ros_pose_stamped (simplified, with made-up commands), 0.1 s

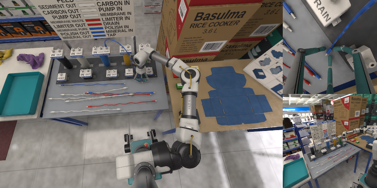R 660 -96 777, -6 -2 -100, 34 -94 0, 30, tips 0 -22 199, 18 10 199, -19 12 199. Base. Camera 158 -15 1737, 35 -6 -93, -16 -99 0
pose: {position: {x: 0.6604, y: -0.0961, z: 0.7766}, orientation: {x: 0.984, y: 0.175, z: -0.029, w: 0.005}}
gripper: {position: 0.0303}
thumb: {thumb_x: 0.0000, thumb_y: -0.0222, thumb_z: 0.1994}
index: {index_x: 0.0177, index_y: 0.0101, index_z: 0.1989}
middle: {middle_x: -0.0189, middle_y: 0.0116, middle_z: 0.1990}
base: {forward: 0.0000, left: 0.0000, turn_left: 0.000}

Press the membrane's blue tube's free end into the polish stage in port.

pose: {position: {x: 0.6605, y: -0.0966, z: 0.7748}, orientation: {x: 0.984, y: 0.175, z: -0.031, w: 0.005}}
gripper: {position: 0.0228}
thumb: {thumb_x: 0.0000, thumb_y: -0.0172, thumb_z: 0.1994}
index: {index_x: 0.0147, index_y: 0.0081, index_z: 0.1989}
middle: {middle_x: -0.0159, middle_y: 0.0097, middle_z: 0.1990}
base: {forward: -0.0001, left: 0.0000, turn_left: 0.000}
